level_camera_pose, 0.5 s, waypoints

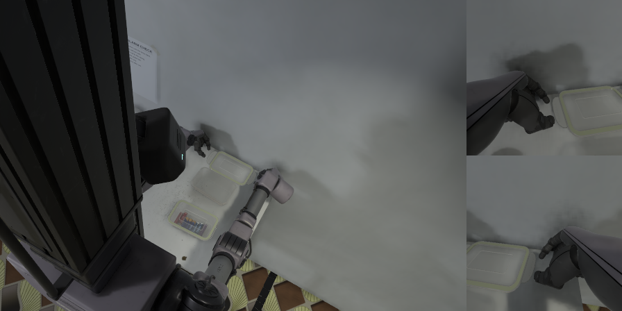R 308 1373 831, -47 84 25, 60 10 79, 14, tips 15 26 125, 22 66 125, 5 44 74, -11 40 66, -27 38 60. L 81 1373 951, 48 84 -24, -31 -10 -94, 14, tips 15 -26 124, 22 -67 126, 5 -43 74, -11 -40 66, -27 -38 60. Base. Camera 1406, 12 82 56, 99 -14 0
R577843458453584525560510579014t500500500i500500500m500500500r500500500l500500500 L520843488548584476469490406014t500500500i500500500m500500500r500500500l500500500 B500500500

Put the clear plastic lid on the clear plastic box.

R577845459453585526560509579014m500500501r500500501 L521845488548585476469491405015r500500499 B500501500
